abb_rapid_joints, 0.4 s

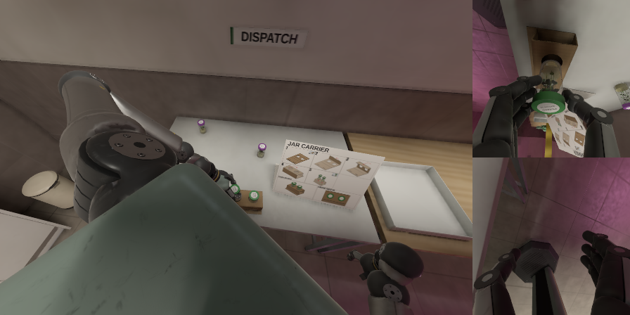R joints -2 25 -25 116 24 -111 120, 409 -277 126, 1 -25 -97, -45 -87 22, 101, tips 0 -60 145, 23 58 147, 0 58 147, -23 58 147. L joints 51 89 -111 133 -6 -21 -36, 308 271 137, 37 -38 -85, 72 70 0, 40, tips 0 26 144, 23 -23 146, 0 -31 147, -23 -23 146. Torso joints 900. Base. Head 45 54. Camera 103 52 816, 41 41 -81, 71 -70 0
T_ROB_R: MoveAbsJ [-1.5,25.0,-24.9,115.6,24.3,-111.0,119.6], vmax, fine, tool0;
T_ROB_R: g_MoveTo 100.6;
T_ROB_R: Set_thumb [0.0,-60.4,144.9];
T_ROB_R: Set_index [23.0,57.9,146.8];
T_ROB_R: Set_middle [0.0,57.8,146.7];
T_ROB_R: Set_ring [-23.0,57.7,147.0];
T_ROB_L: MoveAbsJ [50.7,89.1,-110.9,132.7,-6.3,-21.2,-36.3], vmax, fine, tool0;
T_ROB_L: g_MoveTo 40.0;
T_ROB_L: Set_thumb [0.0,26.2,144.4];
T_ROB_L: Set_index [23.0,-23.2,145.6];
T_ROB_L: Set_middle [0.0,-31.4,146.9];
T_ROB_L: Set_ring [-23.0,-23.3,145.7];
Set_torso [899.9];
Set_base [0.0,0.0,0.0];
Set_head [45.3,54.5];

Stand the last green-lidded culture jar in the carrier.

T_ROB_R: Set_thumb [0.0,-60.4,145.1];
T_ROB_R: Set_index [23.0,57.8,146.7];
T_ROB_R: Set_middle [0.0,57.4,146.9];
T_ROB_R: Set_ring [-23.0,57.2,147.0];
T_ROB_L: MoveAbsJ [48.9,88.1,-112.1,130.3,-2.4,-19.3,-38.5], vmax, fine, tool0;
T_ROB_L: g_MoveTo 25.0;
T_ROB_L: Set_thumb [0.0,8.4,138.6];
T_ROB_L: Set_index [23.0,-16.8,143.8];
T_ROB_L: Set_middle [0.0,-13.6,142.9];
T_ROB_L: Set_ring [-23.0,-17.2,143.7];
